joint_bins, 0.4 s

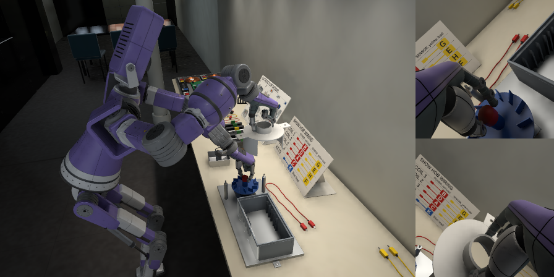R joints 142 67 -87 98 88 -79 23, 542 -314 412, 1 0 -100, 99 16 1, 33, tips 15 14 124, 15 80 125, 7 45 63, -10 43 56. L joints 98 -5 -88 78 35 -75 71, 518 -191 110, 0 0 -100, -96 30 0, 5, tips -1 -32 124, 32 -60 126, 7 -45 70, -10 -42 62. Torso joints 403. Base. Camera 209 -1162 883, 14 86 -49, 98 -20 -6

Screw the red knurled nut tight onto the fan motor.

128 128 128 128 128 128 128 48 128 128 128 128 128 128 128 128 128 128 128 128 128 128 128 128 128 128 128 50 142 134 128 115 121 128 128 128 128 128 128 128 128 128 128 128
